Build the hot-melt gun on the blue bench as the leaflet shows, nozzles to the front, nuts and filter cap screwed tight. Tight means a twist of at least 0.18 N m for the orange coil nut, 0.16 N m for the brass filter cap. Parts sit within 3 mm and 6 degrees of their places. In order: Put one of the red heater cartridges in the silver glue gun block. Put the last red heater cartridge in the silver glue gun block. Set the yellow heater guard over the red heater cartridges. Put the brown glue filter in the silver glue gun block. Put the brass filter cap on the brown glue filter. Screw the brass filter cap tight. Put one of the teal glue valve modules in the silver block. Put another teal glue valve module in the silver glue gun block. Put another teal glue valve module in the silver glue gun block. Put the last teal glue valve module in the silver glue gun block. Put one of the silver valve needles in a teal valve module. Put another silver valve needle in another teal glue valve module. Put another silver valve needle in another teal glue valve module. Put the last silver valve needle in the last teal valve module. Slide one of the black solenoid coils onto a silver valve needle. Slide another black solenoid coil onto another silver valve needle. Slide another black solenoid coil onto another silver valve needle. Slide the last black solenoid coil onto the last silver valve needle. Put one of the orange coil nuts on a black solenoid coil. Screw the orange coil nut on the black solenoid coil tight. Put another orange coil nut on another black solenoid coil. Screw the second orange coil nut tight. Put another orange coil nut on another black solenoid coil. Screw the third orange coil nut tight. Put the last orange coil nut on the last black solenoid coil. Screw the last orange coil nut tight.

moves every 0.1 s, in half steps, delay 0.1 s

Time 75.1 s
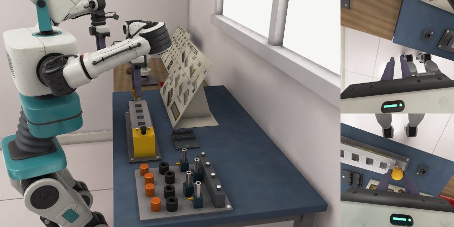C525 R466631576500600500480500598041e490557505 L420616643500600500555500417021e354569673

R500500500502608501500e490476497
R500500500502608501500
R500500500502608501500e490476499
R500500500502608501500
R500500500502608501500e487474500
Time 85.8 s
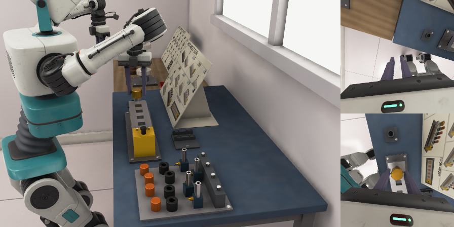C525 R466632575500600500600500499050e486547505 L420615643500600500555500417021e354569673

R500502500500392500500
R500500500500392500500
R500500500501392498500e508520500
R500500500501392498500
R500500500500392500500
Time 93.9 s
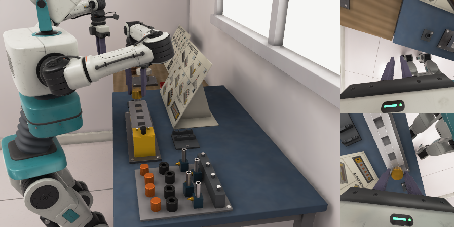C525 R466632576500600500406500534050e492565505 L420615643500600500555500417021e354569673

R500500500500502500460
R500500500500500500460
hold
R500500500500500500460
R501500498500500500490
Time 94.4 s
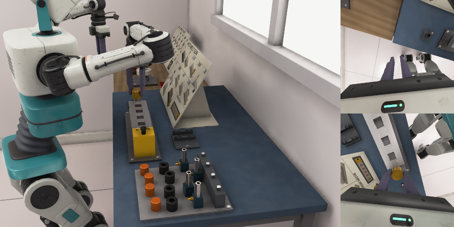C525 R466632576500600500406500535041e492564505 L420616643500600500555500417021e354569673

R501500498500512500490
R501500498500540500490
R500500500500570500500e497486497
R500500500500590500500
R500500500500600500500e495480496
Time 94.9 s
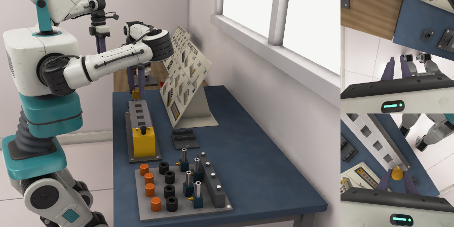C525 R466632576500600500426500568041e492563505 L420616643500600500555500417021e354569673

R500500500500604500500
R500500500500604500500
R500500500500604500500e494480498
R500502500500604500500
R500502500500604500500e492478498
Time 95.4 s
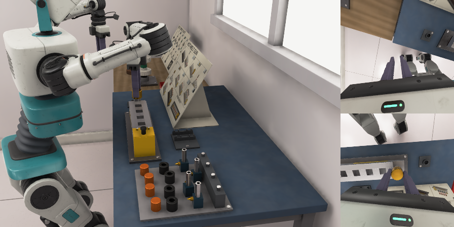C525 R466632576500600500517500599041e490558505 L420615643500600500555500417021e354569673

R500502500501604498500
R500502500501604498500
R500502500502606501500e490476499
R500502500502606501500
R500502500501604498500
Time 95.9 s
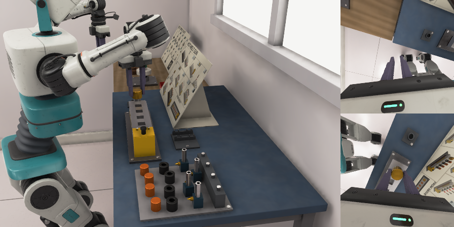C525 R466632576500600500593500538041e488552505 L420615643500600500555500417021e354569673

R500502500501604498500e487474502
R500502500500604500500
R500502500500604500500e484474503
R500502500500604500500
R500502500500604500500e482472505
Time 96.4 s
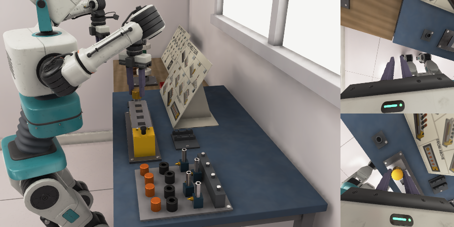C525 R466632576500600500581500442041e484545505 L420616643500600500555500417021e354569673

R501502498500604500500
R501502498500604500500
R501502498500600500500e479470508
R501502498500586500500
R501502498500572500500
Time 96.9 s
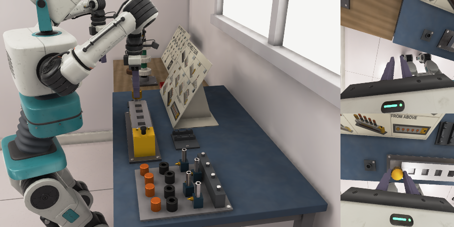C525 R466632576500600500498500400041e479538507 L420615643500600500555500417021e354569673

R501502498500556500500
R501502498500540500500
R501500498500520500500
hold
hold
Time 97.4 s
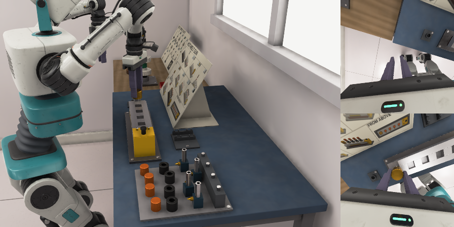C525 R466632576500600500462500407041e476534508 L420616643500600500555500417021e354569673

R501500498498502499514
R501500498498502499510
hold
hold
hold
hold
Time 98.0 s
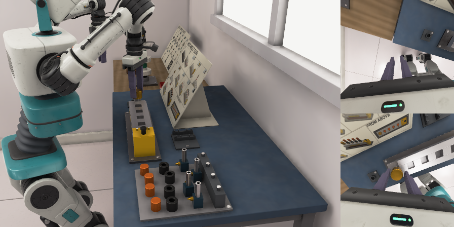C525 R466632575500600499461499408051e476534508 L420615643500600500555500417021e354569673

R500494500
R500480500e492488493
R503468499
R509462492
R523462480500492500503
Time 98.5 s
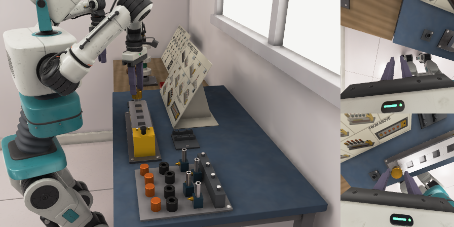C525 R467627575500600499461499408051e475532507 L420616643500600500555500417021e354569673

R547464458500476500500
R567468441500466500493e518512424
R576472432500466500500e515516419
R580474426500468500489e514522421
R582478425498470499500e511526424
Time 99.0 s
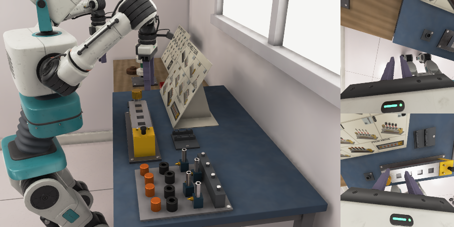C525 R483618561500600500485500401054e478534489 L420616643500600500555500417021e354569673

R582480425498472499482e508526433
R582482425498472499500e505526439
R584484426498472499496e502528446
R585486424499470497500e502528453
R582488425499468497497e502526461
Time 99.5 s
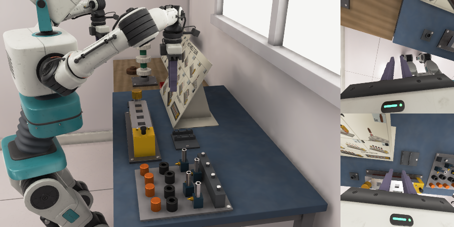C525 R506613540499600501514501401032e480542470 L420616643500600500555500417021e354569673

R578494430498464499500e501522471
R567500441498468499500
R546506460499480497500
R526510479499490497500
R511506493
